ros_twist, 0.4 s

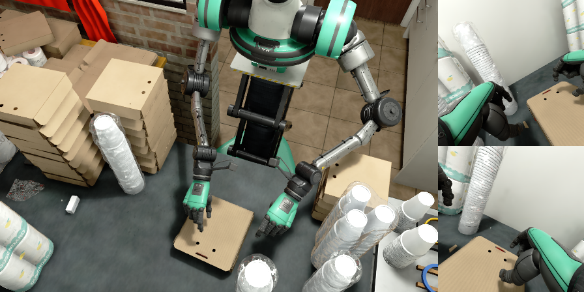R 652 1 127, 37 26 -89, 92 2 39, 33, tips 15 13 125, 15 79 126, 6 44 74, -10 40 66, -21 39 59. L 619 181 171, 35 -30 -89, -92 7 -39, 33, tips 15 -13 124, 15 -79 125, 6 -44 74, -10 -40 66, -22 -39 60. Base. Camera 1011 218 1192, -51 -22 -83, -38 93 -2

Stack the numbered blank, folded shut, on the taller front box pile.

right_twist: {linear: {x: -0.041, y: -0.185, z: -0.025}, angular: {x: 0.01, y: 0.00, z: -0.08}}
right_gripper: {position: 0.033}
right_thumb: {thumb_x: 0.000, thumb_y: 0.000, thumb_z: 0.000}
right_index: {index_x: 0.000, index_y: 0.000, index_z: 0.000}
right_middle: {middle_x: 0.000, middle_y: 0.000, middle_z: 0.000}
right_ring: {ring_x: 0.000, ring_y: 0.000, ring_z: 0.000}
right_little: {little_x: 0.000, little_y: 0.000, little_z: 0.000}
left_twist: {linear: {x: 0.000, y: 0.000, z: 0.000}, angular: {x: 0.00, y: 0.00, z: 0.00}}
left_gripper: {position: 0.033}
left_thumb: {thumb_x: 0.000, thumb_y: 0.000, thumb_z: 0.000}
left_index: {index_x: 0.000, index_y: 0.000, index_z: 0.000}
left_middle: {middle_x: 0.000, middle_y: 0.000, middle_z: 0.000}
left_ring: {ring_x: 0.000, ring_y: 0.000, ring_z: 0.000}
left_little: {little_x: 0.000, little_y: 0.000, little_z: 0.000}
cmd_vel: {linear: {x: 0.000, y: 0.000}, angular: {z: 0.000}}
